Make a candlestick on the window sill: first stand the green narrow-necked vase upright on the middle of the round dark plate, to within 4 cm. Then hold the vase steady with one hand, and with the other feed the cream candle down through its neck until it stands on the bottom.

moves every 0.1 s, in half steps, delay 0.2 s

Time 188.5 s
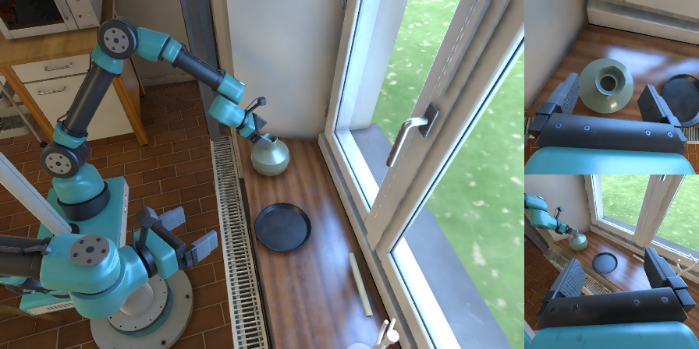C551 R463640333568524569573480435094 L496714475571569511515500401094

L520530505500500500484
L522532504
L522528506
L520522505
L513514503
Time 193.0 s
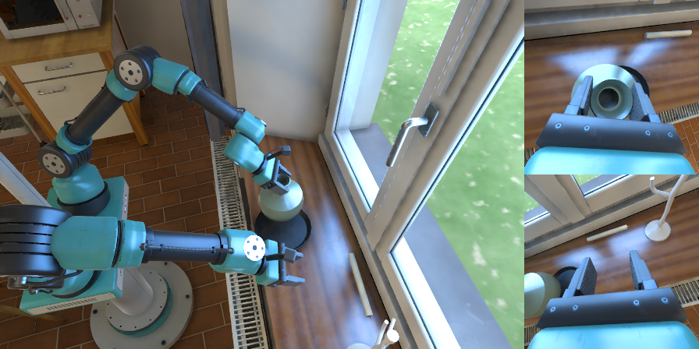C551 R520700334581559497492506400053 L513713411571570487482500402055

R562562499495536512500 L506514446500508500500
R558560499497536511500 L504514463
R556558499496536509500 L503512474
R553554498496536509500 L501506487
R554554500498536509500
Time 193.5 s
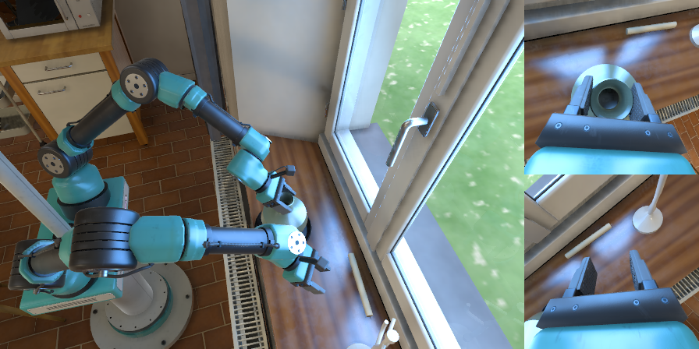C551 R536717333568567470459500409053 L515718398570570482475500403055

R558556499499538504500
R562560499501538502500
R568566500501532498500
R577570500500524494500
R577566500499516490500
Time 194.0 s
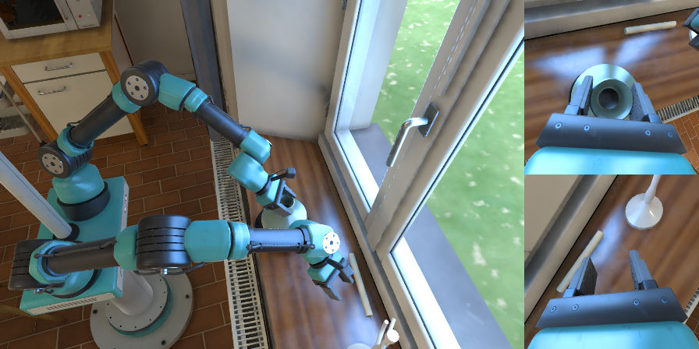C551 R553733332551570450431498427053 L515718397570570482476500403055

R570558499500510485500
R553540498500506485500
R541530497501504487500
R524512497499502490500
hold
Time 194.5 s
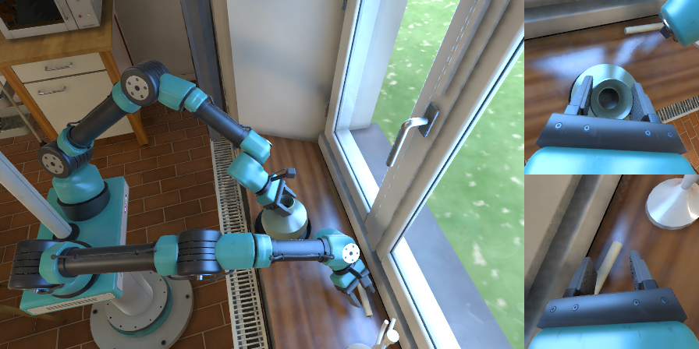C551 R569747332552565445424506435053 L515718397570570482475500403055

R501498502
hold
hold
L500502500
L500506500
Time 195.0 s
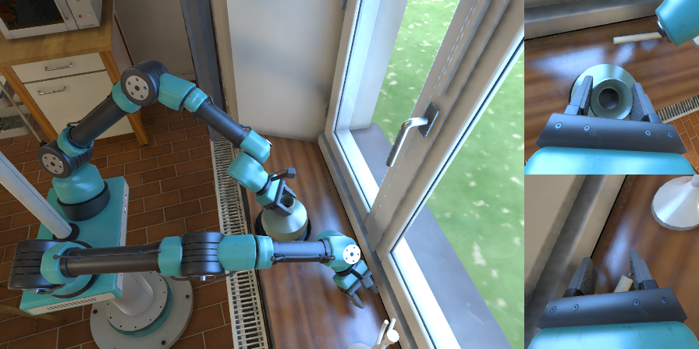C551 R570747332553564445424507435053 L515718398570570482475500403055

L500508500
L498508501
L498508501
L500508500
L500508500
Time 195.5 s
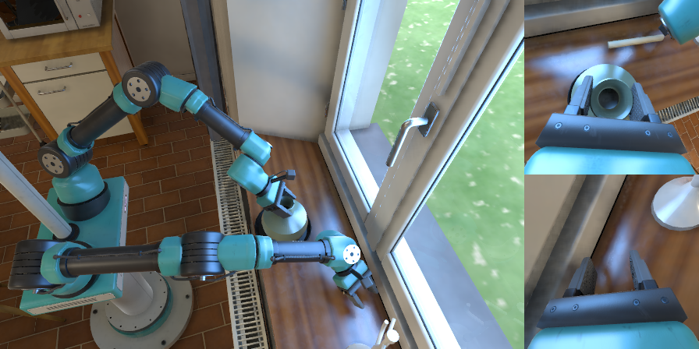C551 R570747332553564445424507435053 L515721398570570482475500403055

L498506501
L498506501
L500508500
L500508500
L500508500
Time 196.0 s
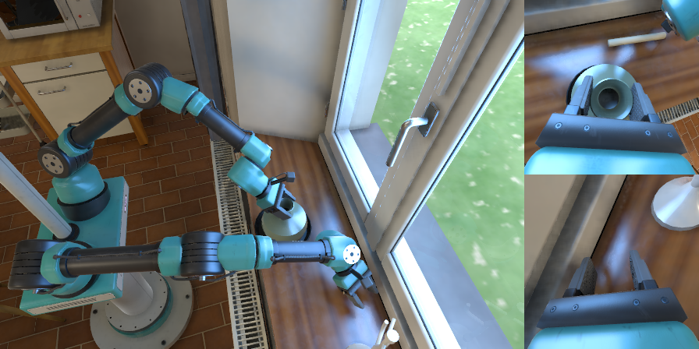C551 R570747332553564445424507435053 L515724398570570482475500403055

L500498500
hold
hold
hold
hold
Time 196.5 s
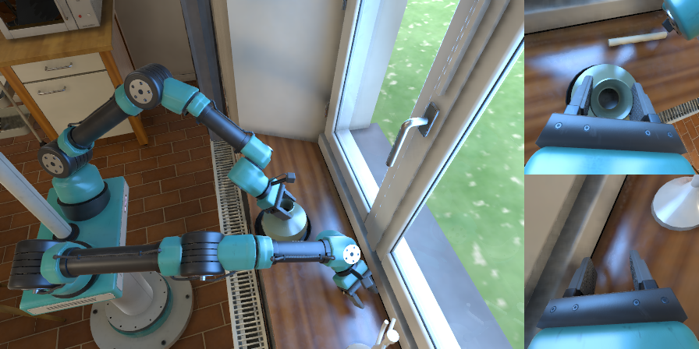C551 R570747332553564445424507435053 L515724398570570482475500403055

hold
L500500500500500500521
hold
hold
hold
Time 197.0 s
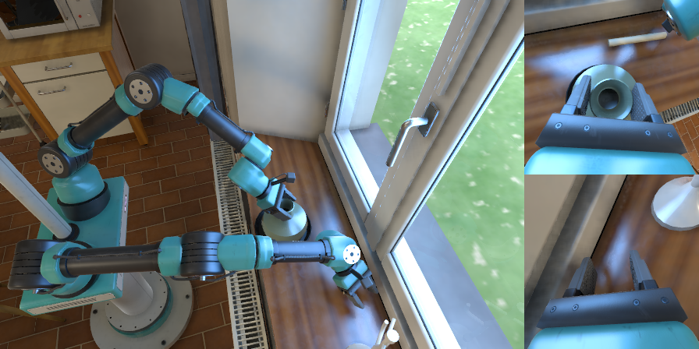C551 R570747332553564445424507435053 L515724398570570482475500403069

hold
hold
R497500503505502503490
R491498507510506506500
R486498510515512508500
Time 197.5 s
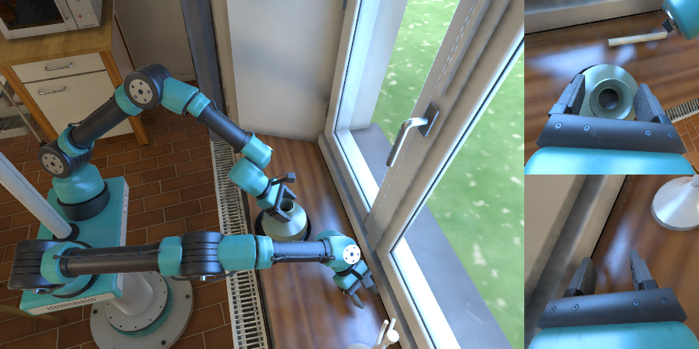C551 R570747332553565445424507436050 L515724398570570482475500403076

R481500516520514511500
R478502519525516514500
R476502519529520515500
R476506519529520515500
R476508519527520515500
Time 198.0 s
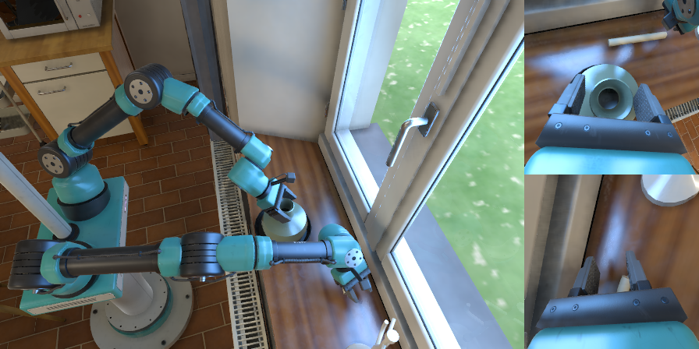C551 R565747336538580454415511449043 L515724398570570482475500403076

R476512519525518516500
R480512516522516513500
R485508513517512510500
R490506509512508507500
R495504505507504502500
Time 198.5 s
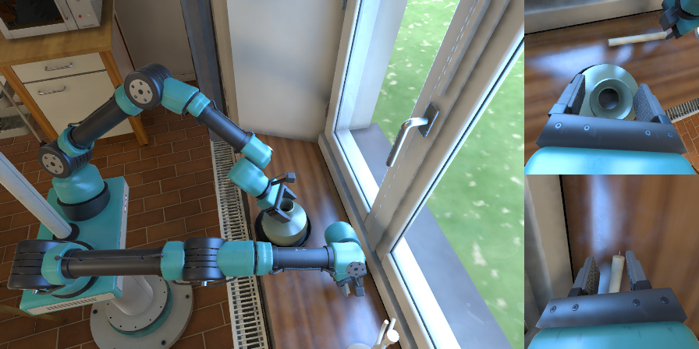C551 R559750341521592468407509465043 L515724398570570482475500403076

hold
hold
hold
hold
R499504498
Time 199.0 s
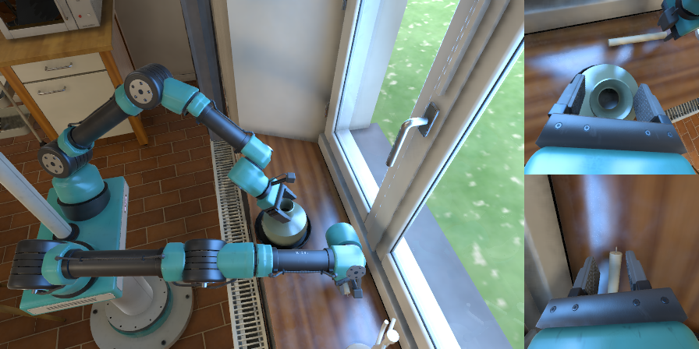C551 R558750342520594470406509467043 L515724398570570482475500403076

R499508498500502500500
R502510499
R502512499
R500510500
R500510500
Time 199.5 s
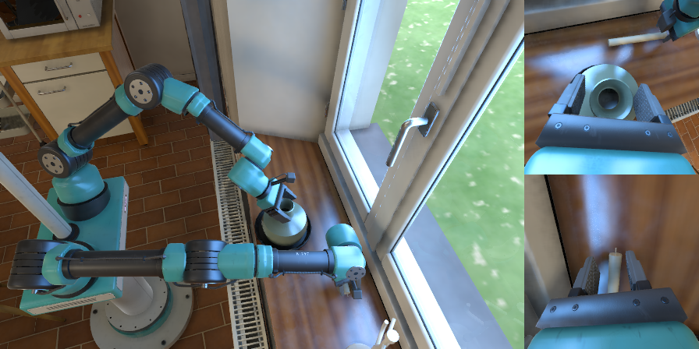C551 R559752342519594470406509468043 L515724398570570482475500403076

R500510500
R499512498
R500510500
R500510500
R500510500
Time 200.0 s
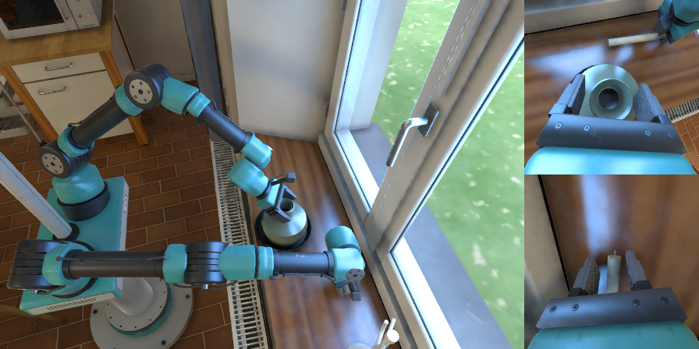C551 R558755342519594470406509468043 L515724398570570482475500403076

R500512500
R500500500
hold
hold
hold
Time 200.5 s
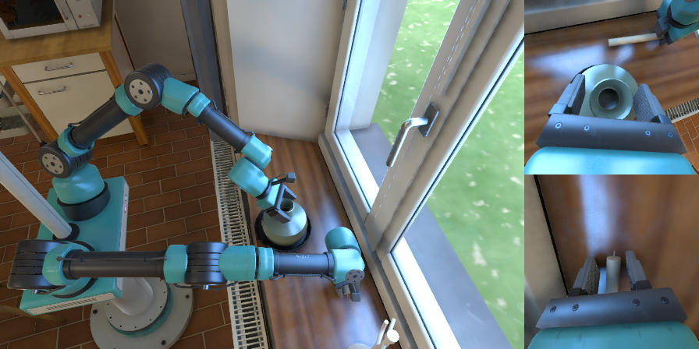C551 R558756342519594470406509468043 L515724398570570482475500403076

hold
hold
hold
R500498500500500500460
R500498500500500500460
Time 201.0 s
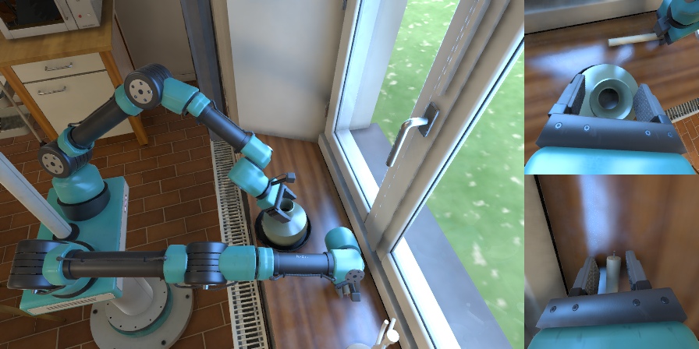C551 R558756342519594470406509468043 L515724398570570482475500403076

R500498500500500500460
R500500500500500500467
hold
hold
hold
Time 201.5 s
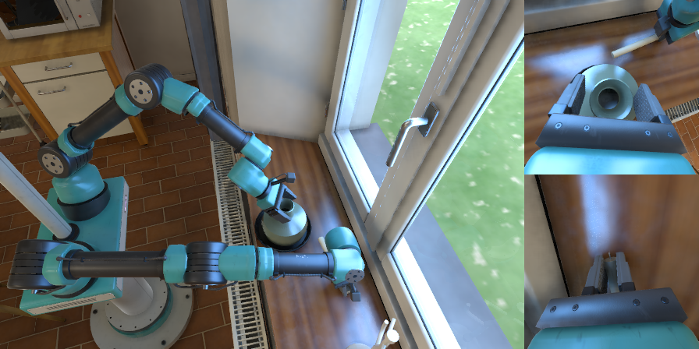C551 R558755342519594470406509468017 L515724398570570482475500403076

R500494500
R500484500
R500470500
R500464500
R500466500
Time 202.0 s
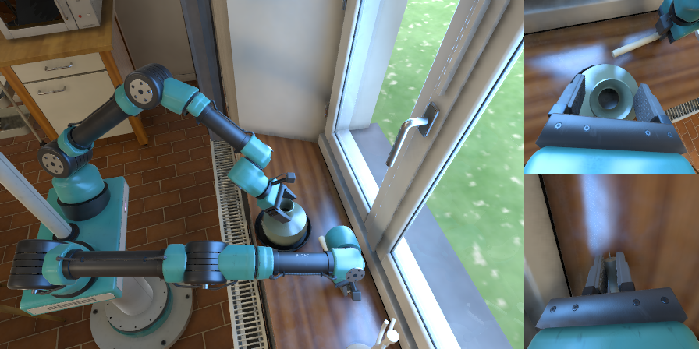C551 R558752341519593470406509468017 L515724398570570482475500403076

R500476500
R501488502
hold
R500500500
hold
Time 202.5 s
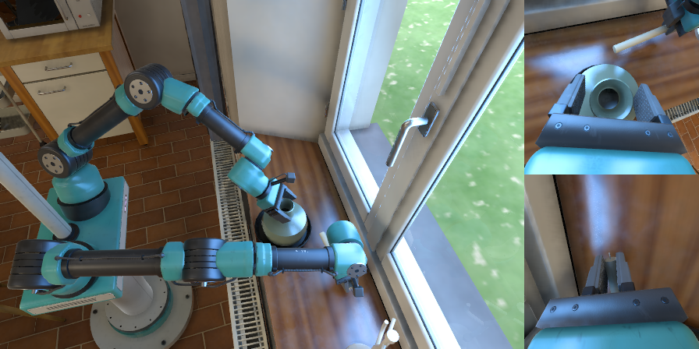C551 R558747342519593470406509468017 L515724398570570482475500403076

R500498500
R502492499500496500500 L500500500499504496500
R502486499499488496500 L499502498496508493500
R502476501496482493500 L499502498495514489500
R502466501495476491500 L501502498492518486500
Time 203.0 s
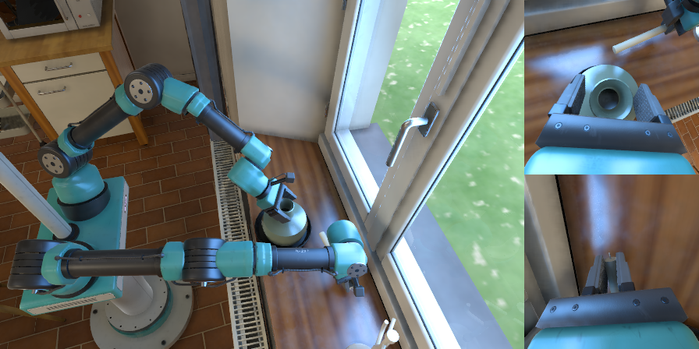C551 R559746341521593470407510464017 L515724397571568479473499404076

R501458504496472487500 L501504498489522482500
R501452502497468482500 L501506498488526480500
R500446506497468480500 L499504498488526478500
R498448509497468480500 L499504496486526479500
R497444511497468480500 L499506498485526477500
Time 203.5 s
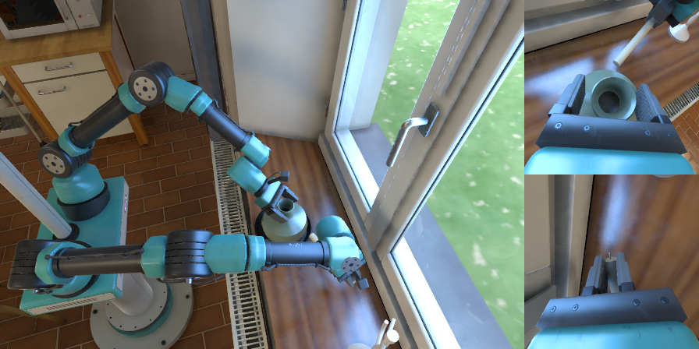C551 R559734342541587474422520441017 L515725396574552458453497412076

R494446514499470480500 L499506496486526479500
R490444517498470478500 L499504496486526479500
R489442520498470478500 L497502497485524477500
R487442522498470478500 L498504499486522481500
R484442523497472476500 L498502499487520485500
